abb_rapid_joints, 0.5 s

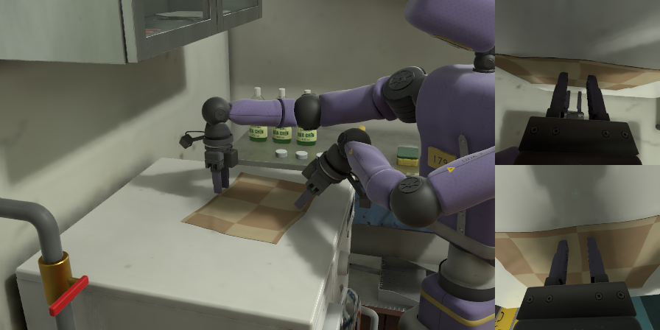R joints 55 62 -34 66 67 -100 -133, 372 -415 880, -2 3 -100, -81 -59 0, 24. L joints 67 -20 -90 91 34 -77 52, 252 -251 882, 33 -50 -81, 83 55 0, 24. Torso joints 325. Camera 813 580 1358, -42 -83 -37, -89 46 -2
T_ROB_R: MoveAbsJ [54.6,61.7,-33.5,66.2,66.9,-99.6,-132.8], vmax, fine, tool0;
T_ROB_R: g_MoveTo 24.2;
T_ROB_L: MoveAbsJ [67.1,-19.5,-89.9,91.1,34.0,-76.8,52.4], vmax, fine, tool0;
T_ROB_L: g_MoveTo 24.0;
Set_torso [324.7];

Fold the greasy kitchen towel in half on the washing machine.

T_ROB_R: MoveAbsJ [52.7,60.4,-34.0,63.6,66.0,-96.1,-134.1], vmax, fine, tool0;
T_ROB_L: MoveAbsJ [64.9,-20.4,-91.9,86.2,32.3,-72.9,51.6], vmax, fine, tool0;
